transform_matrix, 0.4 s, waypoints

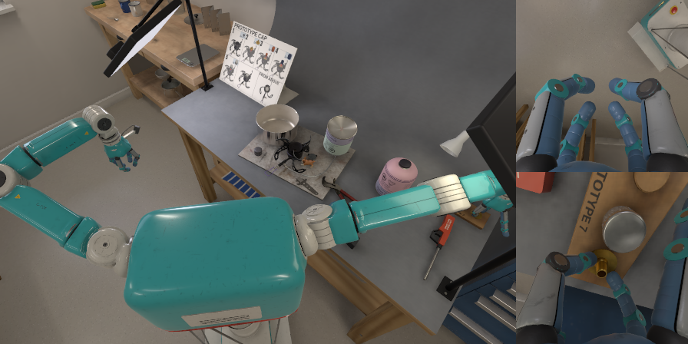R 118 -870 889, 2 -1 -100, 29 -96 1, 19, tips 0 -17 123, 92 0 112, 0 16 123, -93 0 111. L 417 331 995, 0 0 -100, 0 -100 0, 25, tips 0 19 123, 19 0 123, 0 -19 123, -19 0 123. Base. Camera -258 -107 1737, 61 -3 -79, -11 -99 -5
right matrix: 0.957 0.288 0.017 0.118 0.288 -0.958 -0.010 -0.870 0.013 0.014 -1.000 0.889; gripper: 0.019; thumb: 0.000 -0.017 0.123; index: 0.092 0.000 0.112; middle: 0.000 0.016 0.123; ring: -0.093 0.000 0.111
left matrix: 1.000 0.001 -0.001 0.417 0.001 -1.000 0.000 0.331 -0.001 0.000 -1.000 0.995; gripper: 0.025; thumb: 0.000 0.019 0.123; index: 0.019 0.000 0.123; middle: 0.000 -0.019 0.123; ring: -0.019 0.000 0.123
base: 0.000 0.000 0.000

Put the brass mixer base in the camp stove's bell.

right matrix: 0.957 0.288 0.017 0.118 0.288 -0.957 -0.010 -0.870 0.014 0.014 -1.000 0.885; thumb: 0.000 -0.017 0.122; index: 0.096 0.000 0.108; ring: -0.096 0.000 0.108
left matrix: 1.000 0.001 -0.001 0.418 0.001 -1.000 0.000 0.331 -0.001 0.000 -1.000 0.995; gripper: 0.026; index: 0.020 0.000 0.123; middle: 0.000 -0.020 0.123; ring: -0.020 0.000 0.123
